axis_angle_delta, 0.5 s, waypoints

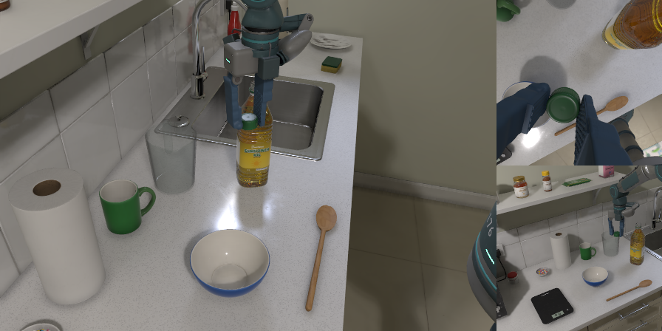R 653 -8 1181, -1 -1 -100, -75 -66 2, 35. Camera 517 678 1573, 17 -79 -59, -97 -24 4

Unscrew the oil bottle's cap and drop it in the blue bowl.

position: -1.6 13.5 -13.9; rotation: 0.96 -0.27 0.01 0.4; gripper: 2.6
